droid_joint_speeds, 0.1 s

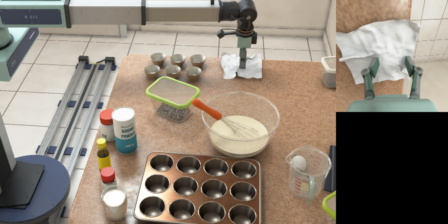R joints -8 88 251 251 5 -87 8, 1002 158 915, 0 9 -100, 0 100 9, 66. Torso joints 690. Base. Camera 933 -1505 1988, -11 77 -63, 99 12 -3

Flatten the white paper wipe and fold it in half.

[-0.04, -0.02, 0.003, 0.003, 0.11, 0.03, 0.02, 0.02, 0.000, 0.000, 0.000, 0.00]
